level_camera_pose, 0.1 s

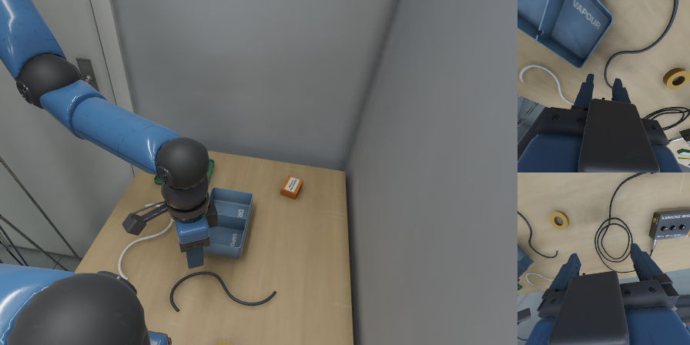R -95 445 85, 0 100 0, -19 0 -98, 94. L -89 550 371, 0 100 1, 33 1 -94, 36. Camera 626, 4 67 74, 100 -7 0
R476611271500600500481500402094 L478637343500600501533501406036

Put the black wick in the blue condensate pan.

L478639342500600500535500406036
